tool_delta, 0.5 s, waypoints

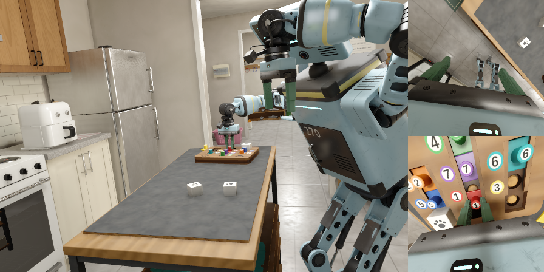R 109 376 1634, 0 100 0, -91 0 41, 21. L 194 87 811, 0 100 0, -25 0 97, 110. Base. Camera 1275, -2 18 98, 100 10 0

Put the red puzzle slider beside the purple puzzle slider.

R523500501500500500493 L500500500 B500500500
